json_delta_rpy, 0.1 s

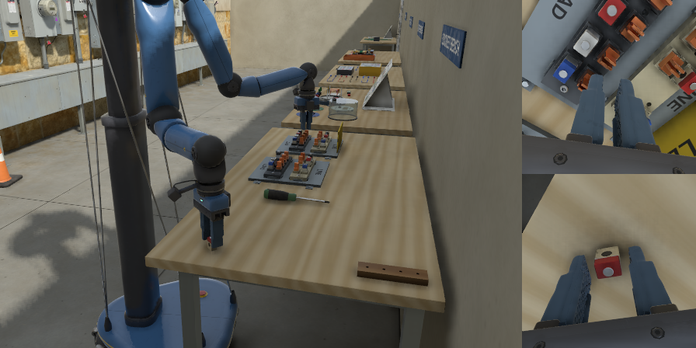R 273 -492 30, 0 0 -100, -63 78 0, 38. L 498 382 97, 0 0 -100, 94 34 0, 14. Base. Camera 483 -1474 564, -9 93 -34, 100 9 0

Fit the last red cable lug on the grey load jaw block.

{"right": {"position": {"x": 0.1, "y": 0.2, "z": -0.4}}}
